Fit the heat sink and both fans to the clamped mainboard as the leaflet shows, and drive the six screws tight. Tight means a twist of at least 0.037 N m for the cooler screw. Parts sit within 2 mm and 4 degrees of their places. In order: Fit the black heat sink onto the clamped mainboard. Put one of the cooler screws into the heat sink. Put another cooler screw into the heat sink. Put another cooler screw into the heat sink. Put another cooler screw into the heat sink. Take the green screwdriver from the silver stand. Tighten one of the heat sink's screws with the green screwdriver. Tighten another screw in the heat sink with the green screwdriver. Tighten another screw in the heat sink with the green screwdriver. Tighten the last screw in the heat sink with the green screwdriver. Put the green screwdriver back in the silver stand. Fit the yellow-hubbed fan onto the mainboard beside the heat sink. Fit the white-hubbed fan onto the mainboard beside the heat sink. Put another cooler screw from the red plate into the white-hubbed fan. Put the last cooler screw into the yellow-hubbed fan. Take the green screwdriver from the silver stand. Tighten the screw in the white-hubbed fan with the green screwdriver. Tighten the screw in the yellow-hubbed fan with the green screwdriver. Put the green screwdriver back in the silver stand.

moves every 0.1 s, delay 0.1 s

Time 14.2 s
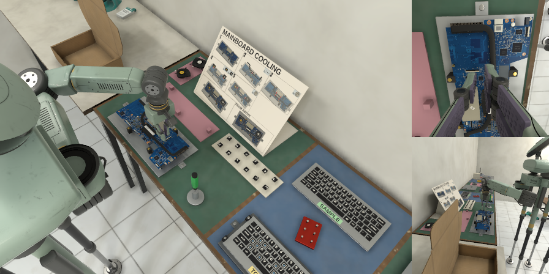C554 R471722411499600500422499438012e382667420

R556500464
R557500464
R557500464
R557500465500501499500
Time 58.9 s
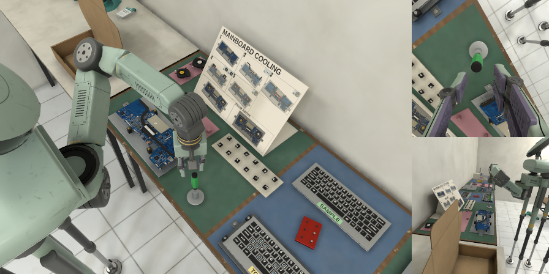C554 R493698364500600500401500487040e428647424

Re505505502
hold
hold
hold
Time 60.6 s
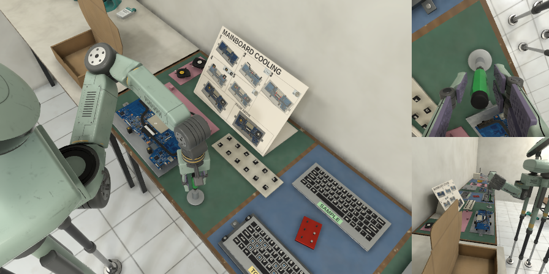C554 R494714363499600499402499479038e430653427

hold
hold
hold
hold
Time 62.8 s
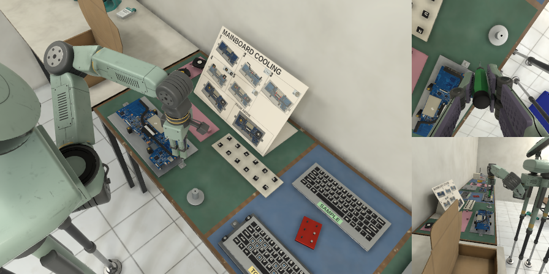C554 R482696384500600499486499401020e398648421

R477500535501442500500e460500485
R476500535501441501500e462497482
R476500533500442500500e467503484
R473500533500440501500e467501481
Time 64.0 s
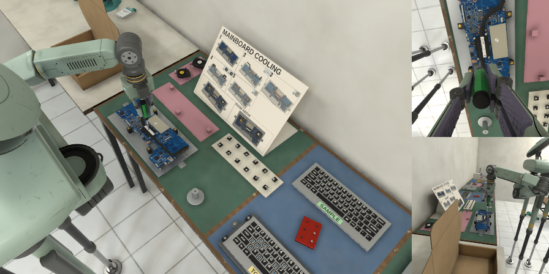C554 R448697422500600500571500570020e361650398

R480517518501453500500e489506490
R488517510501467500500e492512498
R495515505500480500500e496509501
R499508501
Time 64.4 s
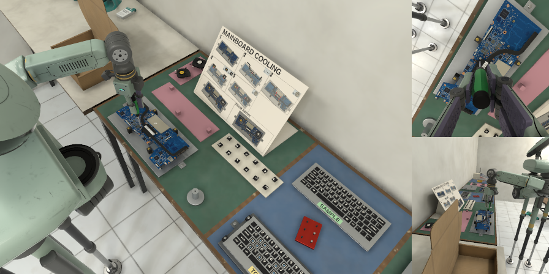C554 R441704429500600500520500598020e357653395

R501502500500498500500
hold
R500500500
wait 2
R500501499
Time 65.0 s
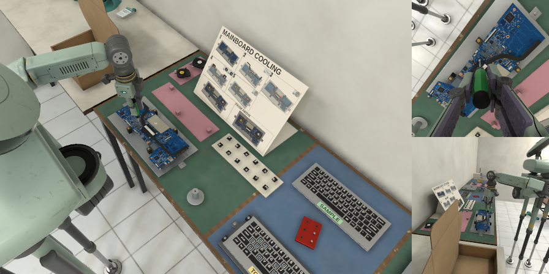C554 R441705429500600500516500599020e357653395

R500502499
hold
hold
R500500500
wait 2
R500502500
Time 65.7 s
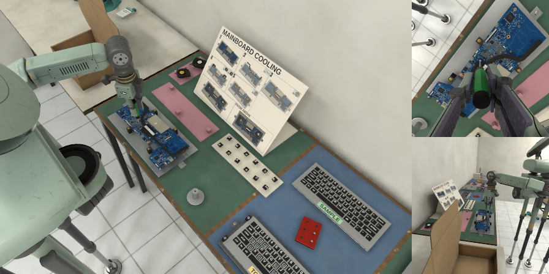C554 R441706429500600500516500599020e357653395

R500503500500504500500
R500503500500524500500
R501501500500547500500
R501501500500560500500
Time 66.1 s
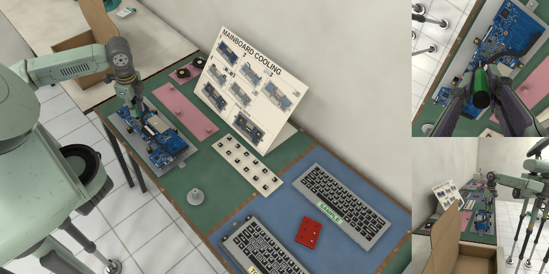C554 R441706429500600500548500588020e357658397

R500501500500562500500e501512506
R500501499501562500500e500503501
R500501499501562500500e500501500
R500501500500563500500e500498499
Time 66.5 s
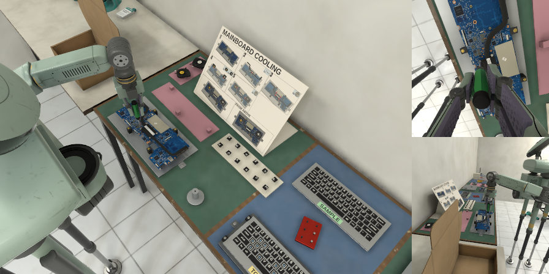C554 R441707428500600500598500519020e357662399

R500501500500564500500e500502500
R500501500500563500500e499499499
R500501500500563500500e500504502
R499501500500563500500e499500499
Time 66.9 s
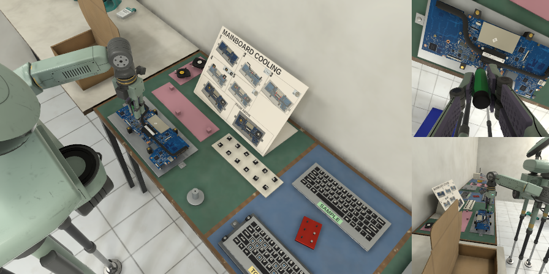C554 R441707428500600500577500436020e357662399

R499501500500563500500e499503500
R499501500500563500500e499500499
R500501500500564500500e499499499
R500501500500563500500e500500500
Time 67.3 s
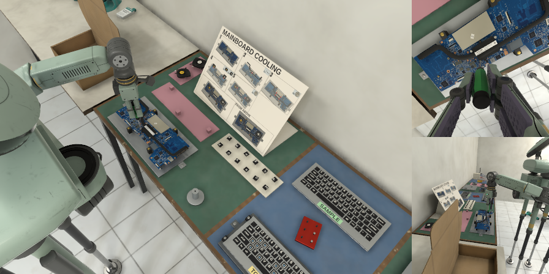C554 R441707428500600500498500400020e357662398

R500501500500563500500e500498499
R500501501500563500500e500502501
R500501501500564500500e500500500
R500501501500564500500e500500500
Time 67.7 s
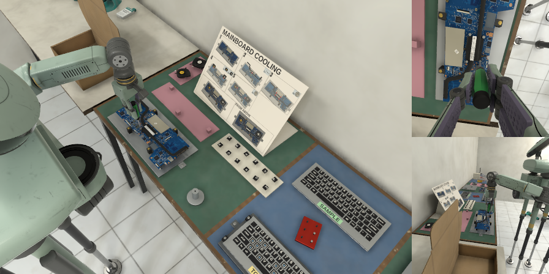C554 R441707428500600500422500438020e357662398

R500501500500565500500e500500500
R500501500500563500500e500498499
R500500500500559500500e500500500
R500498500500536500500
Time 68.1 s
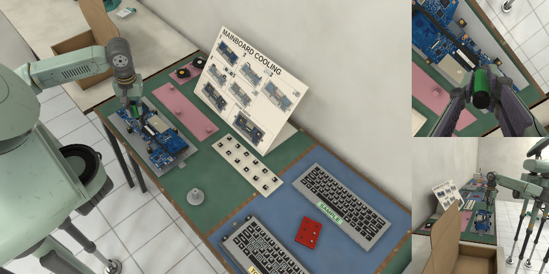C554 R441707429500600500402500521020e357661398

R500496500500507500500
R500496500500475500500
R500498500500452500500
R500500500500441500500e500480490
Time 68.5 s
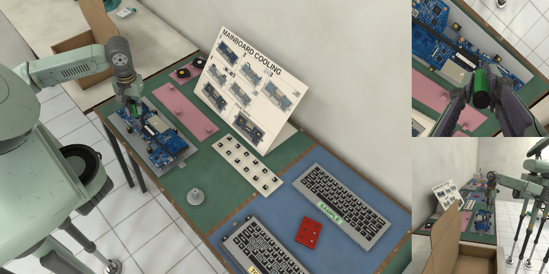C554 R441706429500600500400500499020e357658397

R500500499500439500500
R500500499500439500500e500490495
R500500499500439500500e500496498
R501500500500439500500e500500500
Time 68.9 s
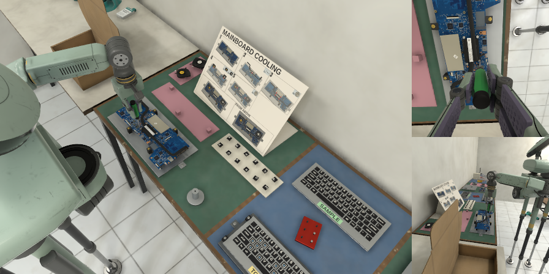C554 R441706428500600500435500424020e357653394

R500500500500438500500e500499499
R501499500500439500500e500499500
R500500500500440500500e499502501
R501500500500439500500e500502501
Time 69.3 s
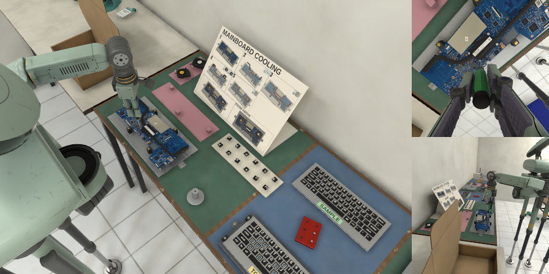C554 R441706428500600500515500401020e358652394

R501500500500438500500e500499499
R501500500500438500500e500499500
R500500501500438500500e500496498
R500500501500438500500e500500500
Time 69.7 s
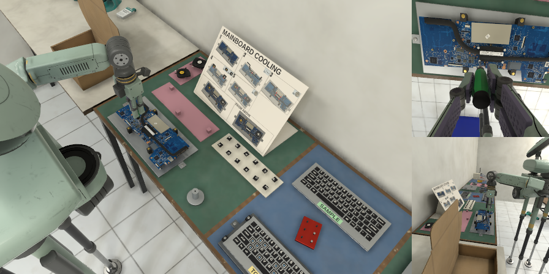C554 R441706428500600500585500448020e358652394

R500500501500438500500e501503502
R500500500500439500500e500500500
R500500500500437501500e500500501
R500500500500438501500e500497499
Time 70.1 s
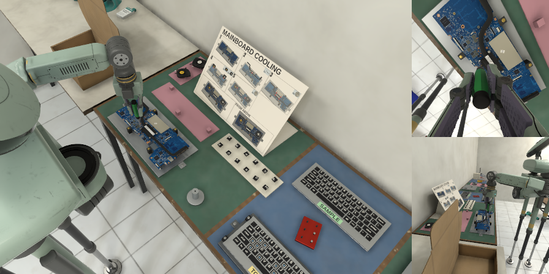C554 R441706428500600500595500531020e358652394

R500500501500438500500e500500500
R499500501500438500500e499498498
R499499500500443500500e500498499
R500499500500463500500
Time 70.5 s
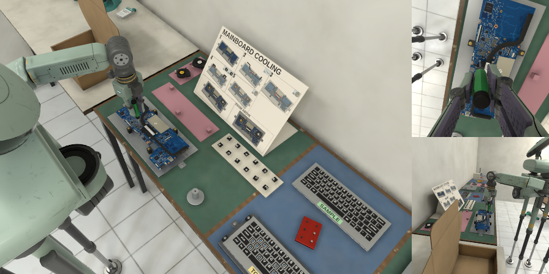C554 R441706429500600500540500592020e358651394

R500500500500484500500e500500500
hold
hold
R500502500
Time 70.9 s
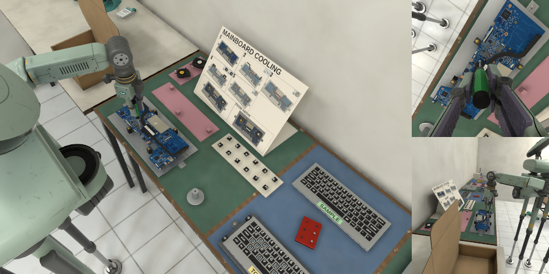C554 R441706429500600500526500596020e358651394

R501504500500504500500
R501504500500524500500
R500502500500547500500
R500501499500559500500
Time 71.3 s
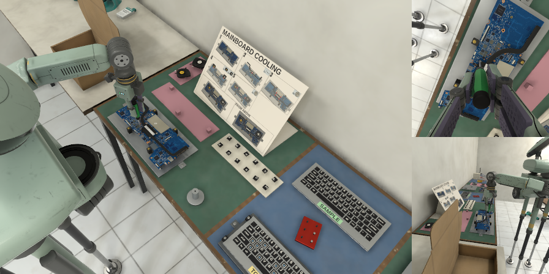C554 R441707429500600500555500584020e358655396

R500501499500563500500
R500501499500562500500e499513505
R500501500500561500500e499500499
R500501500500561499500e499501499
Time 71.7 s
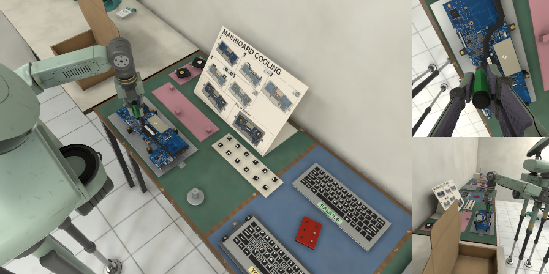C554 R441707428500600500599500512020e357661399

R500501500500562500500e499502500
R500501500500563500500e499505501
R500501500500562500500e499498498
R499501500500562500500e499501499
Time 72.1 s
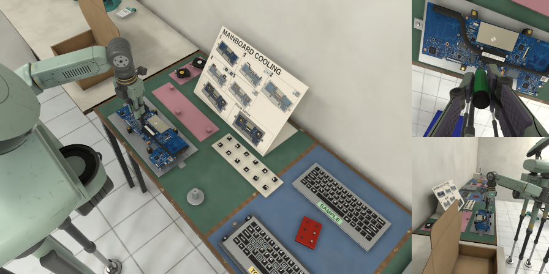C554 R441707428500600500573500431020e357662399

R499501500500562500500e499498498
R499501500500562500500e500499499
R499501500500562500500e500501500
R500501500500563500500e500503501
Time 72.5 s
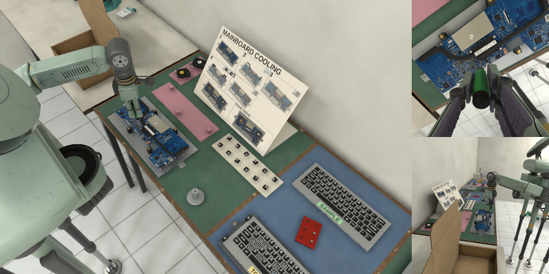C554 R441707428500600500495500400020e357662398

R500501501500563501500e501502502
R500501501500562501500e501497500
R500501501500562500500e500501501
R499501500500562500500e499497498
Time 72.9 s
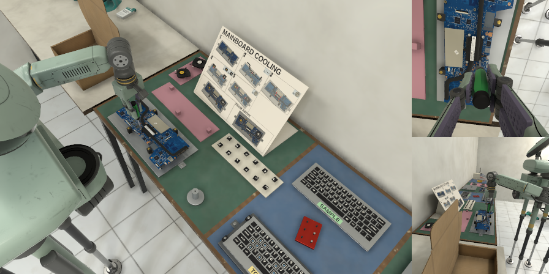C554 R441707428500600500419500441020e357662398

R500501500500562500500e500500500
R500501500500563500500e500499499
R500500501500558500500
R500498500500534500500
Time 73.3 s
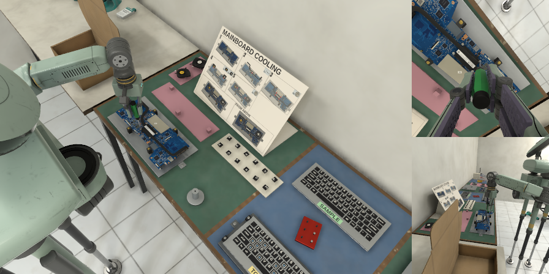C554 R441707429500600500402500522020e357663399

R500496500500506500500
R500496500500475500500e500482493
R500498500500452500500
R500500500500440500500e500478490
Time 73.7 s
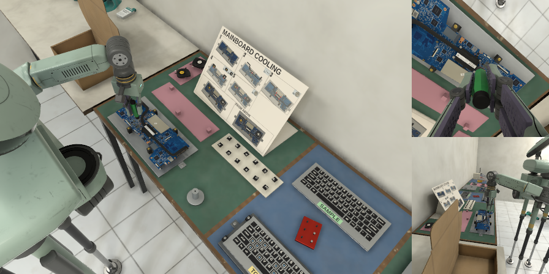C554 R441706429500600500400500499020e357658397

R500500499500438500500
R500500499500439500500e501485492
R500500499500438500500e500490494
R500500500500440500500e500500500
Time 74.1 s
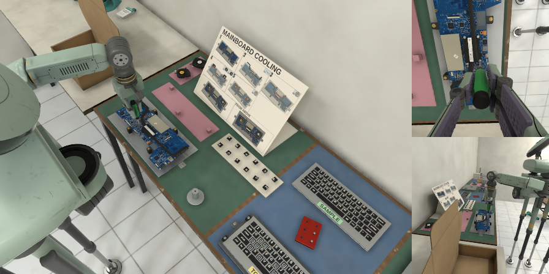C554 R441706428500600500436500423020e357652394

R500499500500439500500e500497499
R501500500500440500500e500500500
R501500500500440500500e500503502
R501500500500438500500e500500500
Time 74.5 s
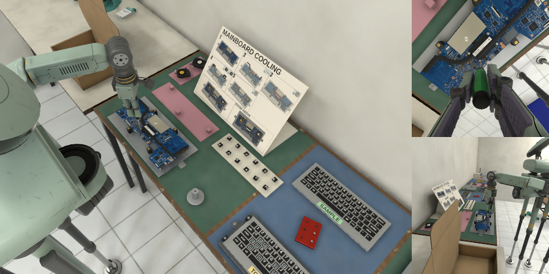C554 R441706428500600500515500401020e357652394

R500499500500438500500e500500500
R500500500500438500500e501496498
R501500501500438500500e501500501
R500500501500437500500e501504503
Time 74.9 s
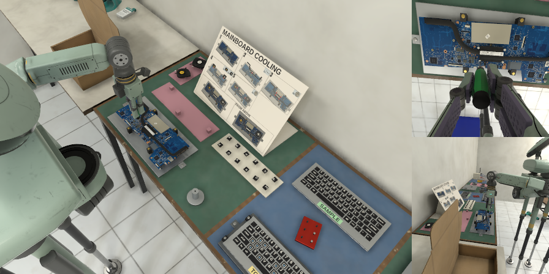C554 R441706428500600500585500448020e358651394

R500500500500438500500e501501501
R500500500500439500500e500500500
R500500500500438501500e500497499
R500500500500438500500e501499500
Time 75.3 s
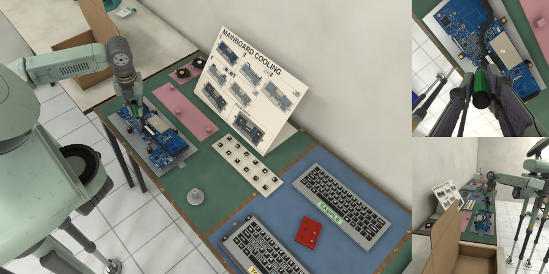C554 R441706429500600500595500532020e358652394

R500500500500439500500e501498499
R500500500500439500500e500504502
R500500501500443500500e500497499
R500500501500463500500
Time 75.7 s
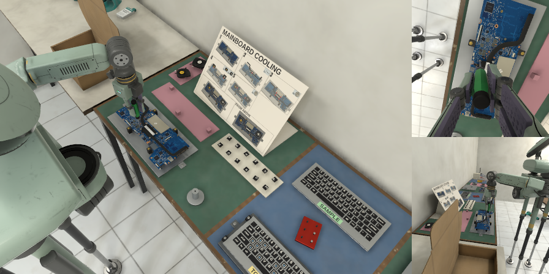C554 R441706429500600500539500592020e358652394

hold
hold
R500500500500500500500
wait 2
R500502500
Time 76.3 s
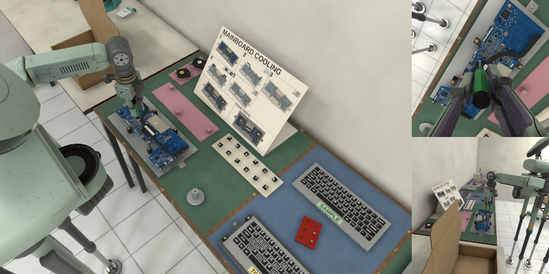C554 R441706429500600500526500596020e358650393

R500504500500504500500
R500504499500524500500
R500502500500546500500
R500501500500560500500e498531514
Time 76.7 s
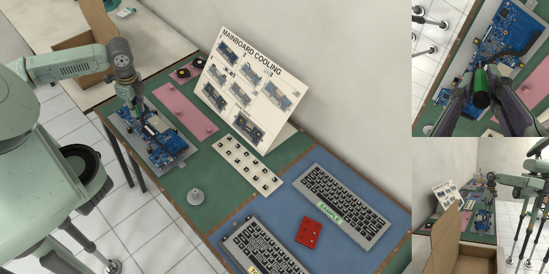C554 R441707429500600500546500589020e357654395

R500501500500562500500
R500501500500563500500e499516506
R500501499500563500500e499505501
R500501499500562500500e499500499
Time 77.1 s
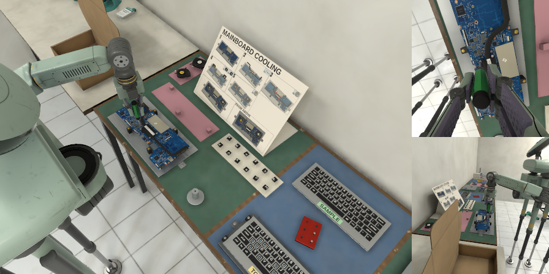C554 R441707429500600500598500521020e357661399

R500501500500561500500e499504501
R499501500499562500500e500501500
R499501500499562500500e499500499
R499501500500562500500e499501499
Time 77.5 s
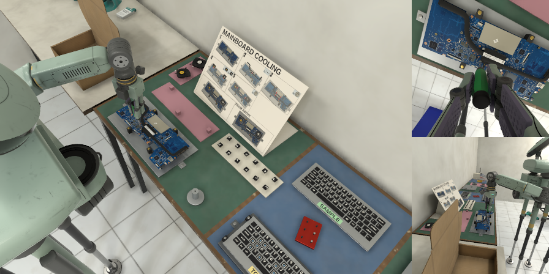C554 R441707428500600500580500439020e357662398

R500501500500562500500e500497499
R500501500500563500500e500500500
R499501500500562500500e500498499
R499501500500563500500e501505502
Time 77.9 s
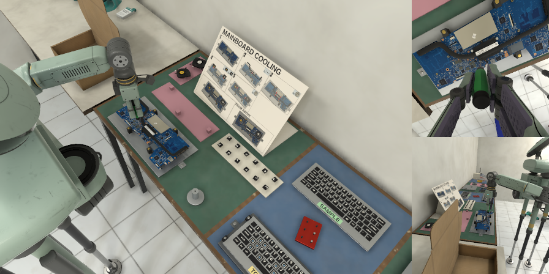C554 R441707428500600500505500400020e357662398

R500501500500563500500e500501500
R500501500500561500500e501499500
R500501500500562500500e500500500
R500501501500563500500e501498500
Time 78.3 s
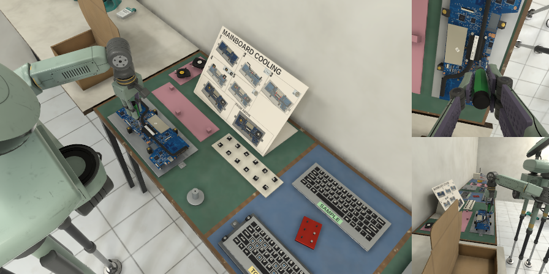C554 R441707428500600500427500432020e357662398

R500501501500562500500e501501501
R500501501500562500500e500497499
R500500500500559500500
R500498500500535500500e501503502
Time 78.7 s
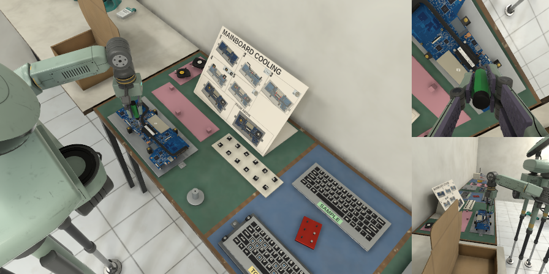C554 R441707429500600500401500512020e357662398

R500496500500507501500
R500496500500474500500
R500498500501452500500
R500500500500441500500e500480490
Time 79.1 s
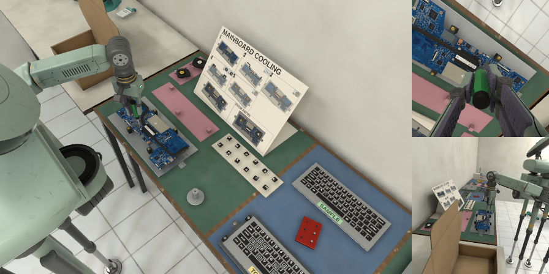C554 R441706429500600500400500509020e357658397

R500500499500439500500
R500500499500438500500e500489494
R500499499500439500500e500492496
R501500500500439499500e500500500
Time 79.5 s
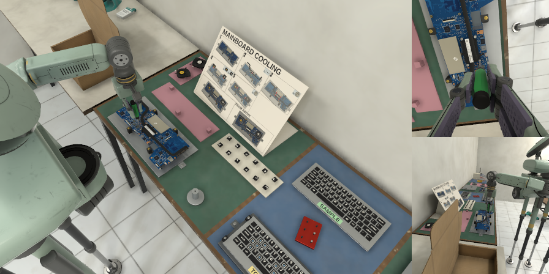C554 R441706428500600500428500431020e357652394

R500500500500438500500e500498499
R500500500500439500500e500500500
R500500500500438500500e501503502
R501500500500438500500e500500500
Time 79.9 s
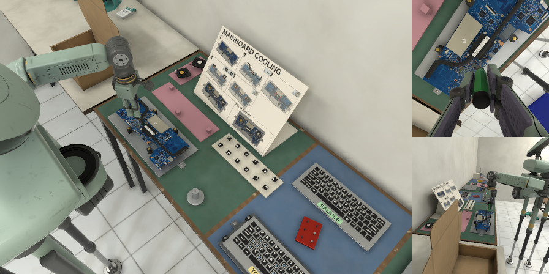C554 R441706428500600500505500400020e357652394

R501500500500438500500e500500500
R500499500500438500500e502498500
R500500500500439500500e500500500
R500500500500439500500e500504502
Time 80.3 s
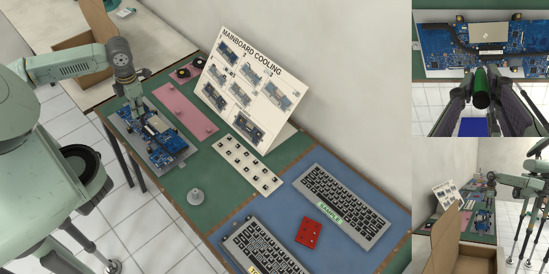C554 R441706428500600500579500439020e357652394

R500500500500439500500e502500501
R501500500500439500500e501499500
R500500501500438501500e501498500
R500500501500439500500e500500500
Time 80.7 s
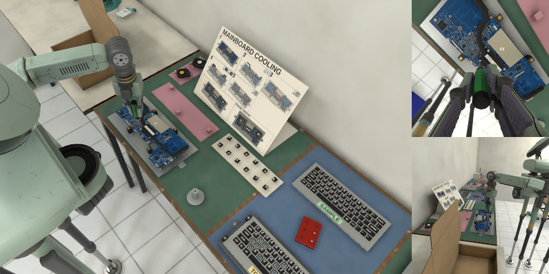C554 R441706428500600500598500521020e358652394

R500500501500439500500e500499500
R500500500500439500500e500501501
R500500500500443500500
R500500500500463500500
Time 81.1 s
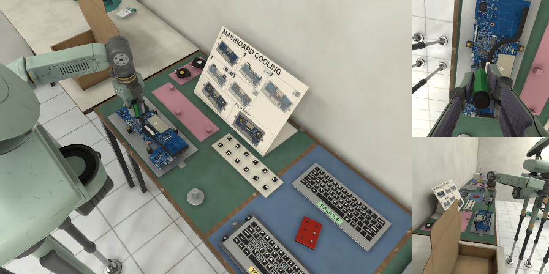C554 R441706429500600500548500588020e358651394

Re501494497
R500500500500497500500
hold
hold
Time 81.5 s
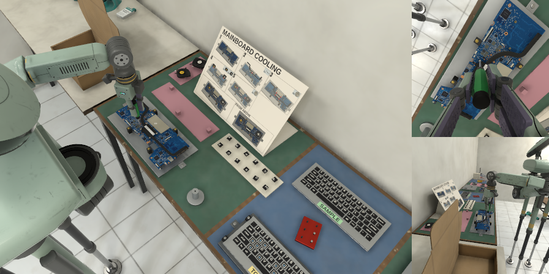C554 R441706429500600500526500596020e358649393

R500502499
R500504499500504500500
R500504500500524500500
R500502500500547500500
